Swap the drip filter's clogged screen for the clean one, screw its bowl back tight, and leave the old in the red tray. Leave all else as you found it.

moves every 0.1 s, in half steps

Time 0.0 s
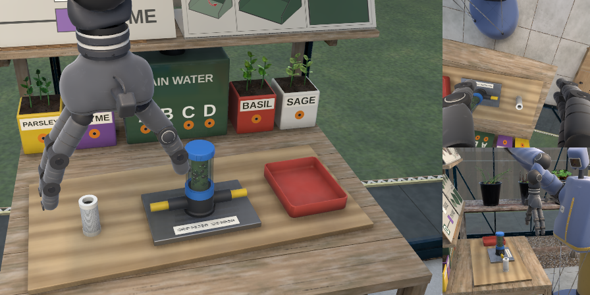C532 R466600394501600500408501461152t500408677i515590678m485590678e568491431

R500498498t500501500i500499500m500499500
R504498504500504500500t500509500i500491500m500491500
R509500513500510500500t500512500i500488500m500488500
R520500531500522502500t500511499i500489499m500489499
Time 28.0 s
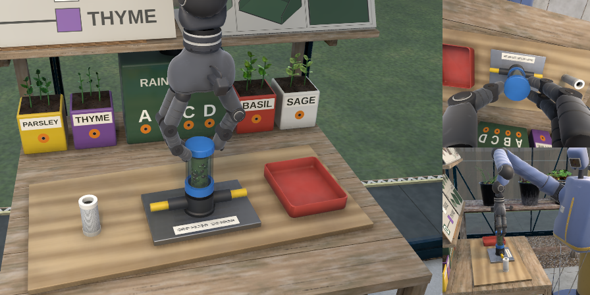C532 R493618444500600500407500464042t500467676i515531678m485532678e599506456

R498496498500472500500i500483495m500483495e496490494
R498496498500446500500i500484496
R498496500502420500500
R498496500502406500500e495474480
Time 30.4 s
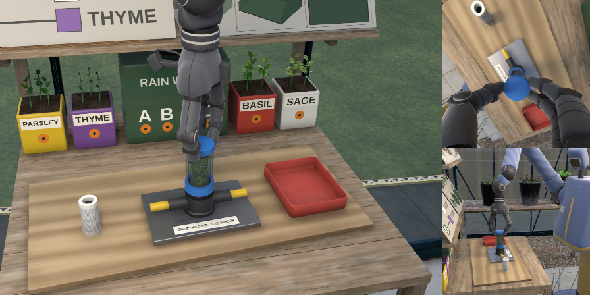C532 R492617444500600500517500599041t500468677i515531678m485532678e588471419

R500492496500430500500e500500500
R500498498500458500500e505510516
R500500500500482500500
hold
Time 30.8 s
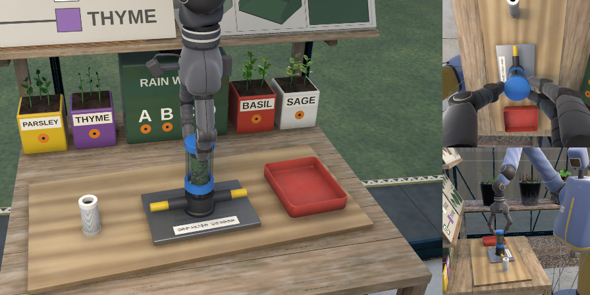C532 R492616444500600500481500598041t500468677i515531678m485532678e589471418

hold
hold
R500486498
R500472498
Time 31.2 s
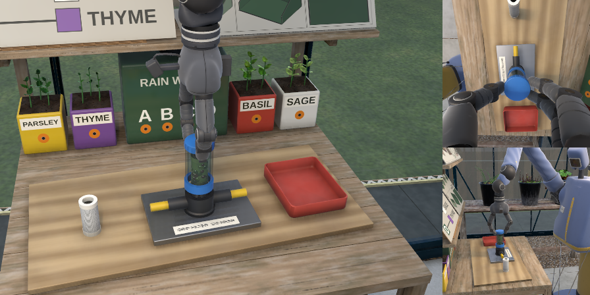C532 R492616444500600500481500598041t500468677i515531678m485532678e589470418

R498448496
R498426496
R496408498
R490404503
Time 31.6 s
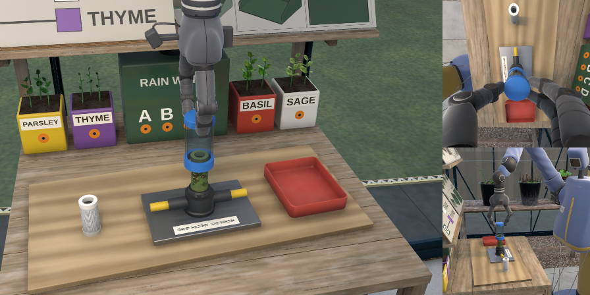C532 R492601444500600500481500598041t500468677i515531678m485532678e594465412

R463428519
R431454537500502500500
R410482548500504500500
R406496552500506500500
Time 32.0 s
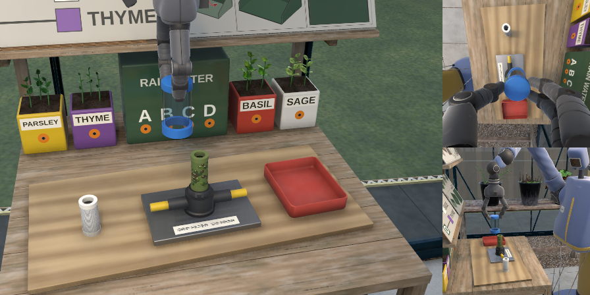C532 R480590451500600500483500598041t500468677i515531678m485532678e585466409

R408510550502506500500
R413526546502504500500
R427554537502504500500
R446578530
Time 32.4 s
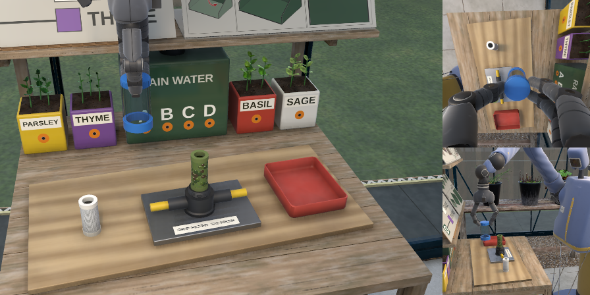C532 R463595460501600499486501599041t500468677i515531678m485532678e566477412

R469596518
R485602507
R496600500
R500594498
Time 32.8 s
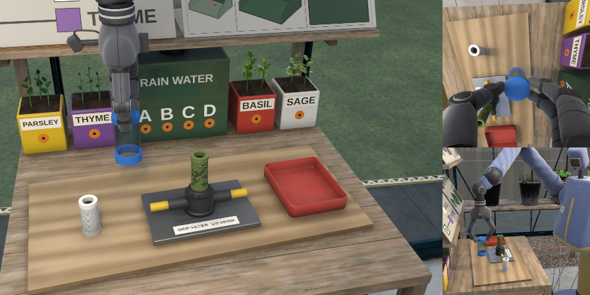C532 R457618463501600500487501599041t500468677i515531678m485532678e558488420

R502574498
R502550498
R500532496
R500520496
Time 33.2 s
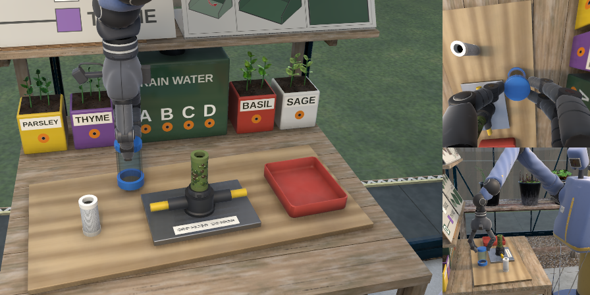C532 R457631463500600500487500599041t500468677i515531678m485532678e556493424

R500508496
R500500498
hold
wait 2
Rt500514496i500489497m500489497
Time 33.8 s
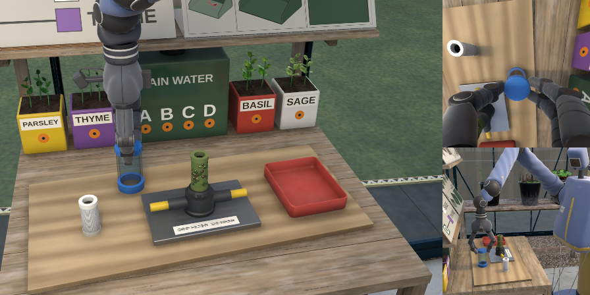C532 R457632463500600500487500599041t500468677i515531678m485532678e556494425

R500496498t500505499i500496499m500496499
Rt500499500i500501500m500501500
R500494498t500498500i500502500m500502500
Rt500497500i500503500m500503500
R500492498t500496500i500504500m500504500
R500484498t500493500i500507500m500507500
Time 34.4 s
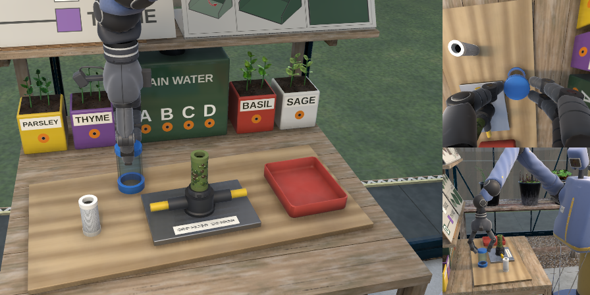C532 R457631463500600500487500599049t500464677i515535678m485535678e556494424

R500472498m500505500
R500450496
R505430492
R523418484
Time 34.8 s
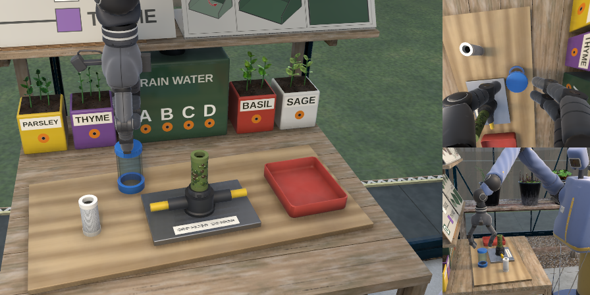C532 R457624463500600500487500599059t500458677i515540678m485540678e558489421

R546424471
R569448461
R584476450
R590496446
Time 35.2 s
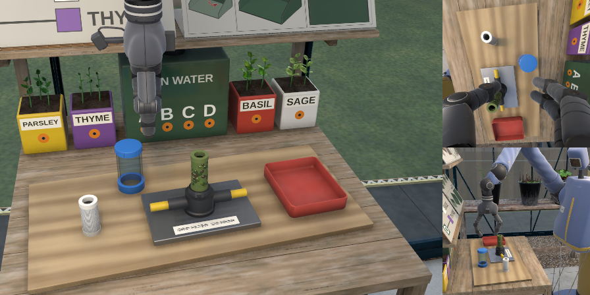C532 R471611455500600501487499599060t500458677i515541678m485540678e573477418

R588502446
R580504450
R567502457
R548502467
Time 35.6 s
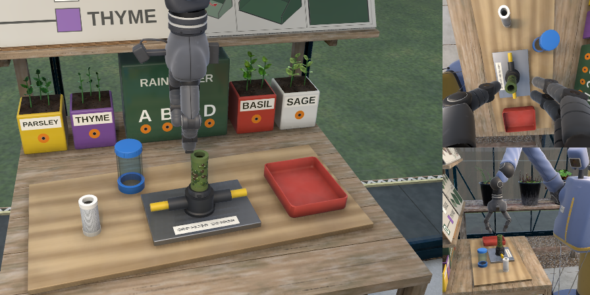C532 R488612445499600501487499599060t500458677i515541678m485540678e588471418

R529500480
R513498491
hold
hold
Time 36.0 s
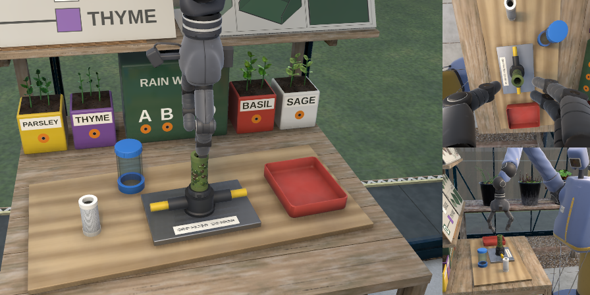C532 R493612443500600500487500599060t500458677i515541678m485540678e591469418

hold
hold
R498510498t500509500i500492500m500491500
R498524498t500512500i500488500m500488500
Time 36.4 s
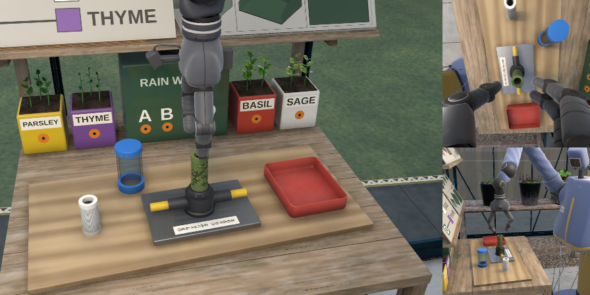C532 R492614443500600500487500599052t500462677i515537678m485536678e591470418

R496544498t500512500i500488500m500488500
R496552498t500513500i500488500m500488500
R498548498t500511500i500488500m500489500
R500530498t500506498i500496499m500495499e487514513
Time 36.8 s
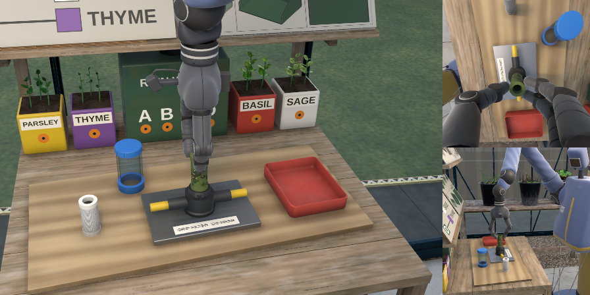C532 R492624443500600500487500599023t500476677i515522678m485523679e587474423

R500514496t500501500i500498500m500499500e491508507
Rt500505498i500497499m500495498e496504504
Rt500514496i500490498m500488497
Rt500518493i500487496m500485495
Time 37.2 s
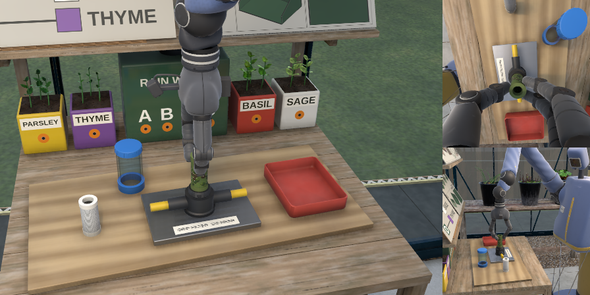C532 R492625443500600500487500599021t500478676i515521677m485523678e586475423

Rm500485495
Rt500516494
R498496498t500515494m500486495
R498486498
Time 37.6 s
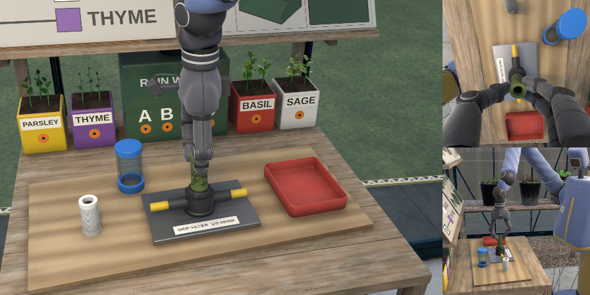C532 R492625443500600500487500599019t500479676i515520677m485522678e586475423

R500472498
R510448501500502500500
R524434506
R557448518500504500500
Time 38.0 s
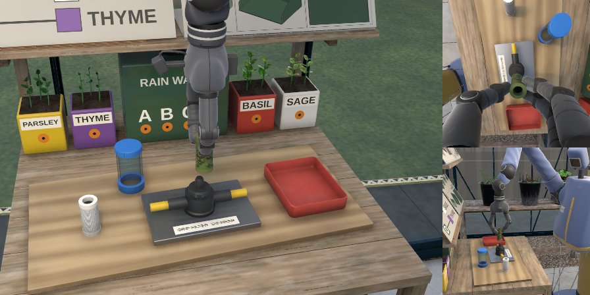C532 R496614444500600500488500599019t500479676i515520677m485522678e592471420

R588478526500506500500e583492520
R604494533500508500500t500516494i500487496m500485495e601512545
R606500534500508498500t500517493i500486495m500484494e608528562
R604502533500508498500e605528552
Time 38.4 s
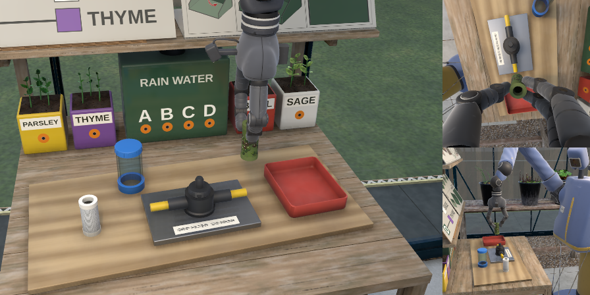C532 R518613452499600500493500600019t500479676i515520677m485522678e613471427

R604504531500508498500i500487495e605534550
R600516529500508498500m500485495e597540547
R592534529500508498500e588556556
R569554523500506498500e558558554
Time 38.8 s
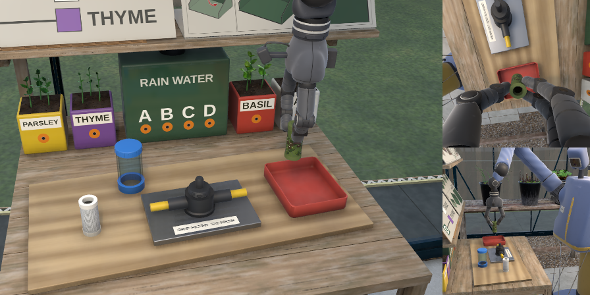C532 R538618459499600500499500600019t500479676i515520677m485522678e636480438

R543566513e532562556
R520554503e513554547
R506536498e505542536
R500514496e501524520
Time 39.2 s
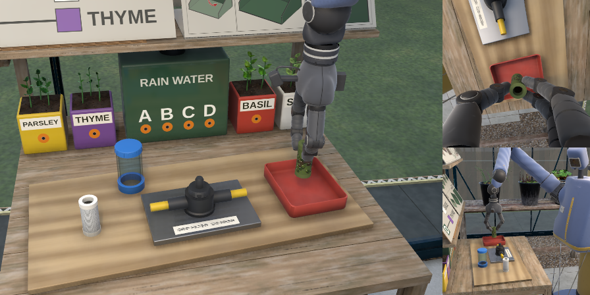C532 R543629460500600500500500600019t500479676i515520677m485522678e641490447

hold
R500498498500502498500
R500498498
hold
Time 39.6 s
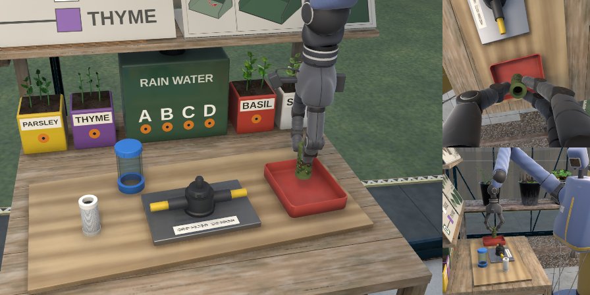C532 R543629460500600500500500600019t500479676i515520677m485522678e640491448

hold
R498510498
R498522498
R500536498
